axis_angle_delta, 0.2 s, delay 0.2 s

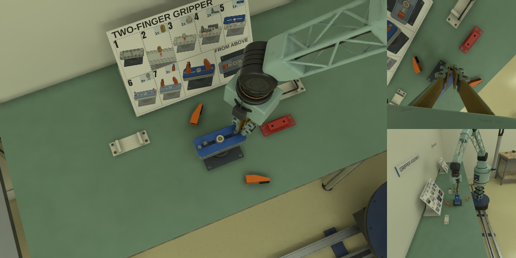R 808 270 99, 1 0 -100, -99 14 -1, 8. Base. Camera 680 740 1244, 20 -31 -93, -85 -52 -1

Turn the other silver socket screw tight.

position: -0.3 0.1 0.0; rotation: -0.01 0.03 -1.00 15.6; gripper: 0.0
base: 0.0 0.0 0.0
